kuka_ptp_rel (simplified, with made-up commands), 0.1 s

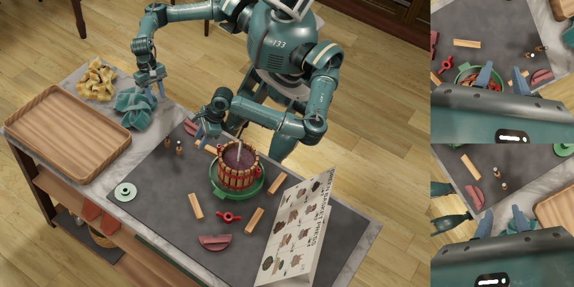R joints 80 44 -64 91 -84 91 -34, 513 -170 213, 6 37 -93, 99 -16 -1, 40. L joints 93 32 -81 94 -98 84 31, 539 91 224, 30 -17 -94, -51 -86 -1, 40. Torso joints 372. Base. Camera 1269 833 1594, -44 -41 -80, -71 70 4

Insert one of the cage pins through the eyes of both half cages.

R: PTP_REL {A1 -0.25, A2 1.43, A3 0.04, A4 -0.63, A5 -0.65, A6 -0.27, A7 0.62}
L: PTP_REL {A1 -0.44, A2 -2.75, A3 -0.52, A4 0.18, A5 -1.13, A6 -0.39, A7 2.75}
